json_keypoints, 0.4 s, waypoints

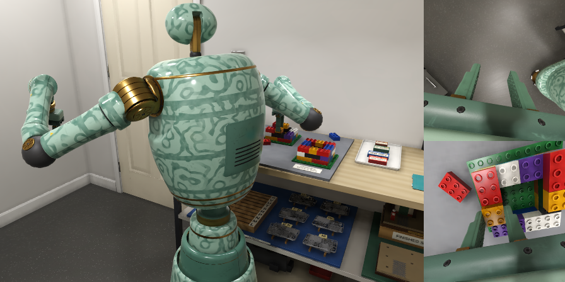R 112 -571 84, 0 0 -100, 25 -97 0, 30. L 519 356 166, 26 0 -97, -65 -74 -17, 45. Base. Camera -722 719 571, 67 -66 -35, -70 -71 -1
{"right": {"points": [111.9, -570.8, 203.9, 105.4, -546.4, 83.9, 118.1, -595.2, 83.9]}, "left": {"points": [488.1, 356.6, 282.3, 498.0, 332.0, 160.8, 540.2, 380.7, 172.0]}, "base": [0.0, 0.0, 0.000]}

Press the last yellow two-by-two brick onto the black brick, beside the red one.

{"right": {"points": [113.3, -569.6, 201.4, 111.4, -559.7, 81.4, 116.3, -579.1, 81.4]}, "left": {"points": [488.3, 356.7, 282.3, 498.2, 332.1, 160.7, 540.4, 380.8, 171.9]}, "base": [0.1, 0.0, 0.001]}
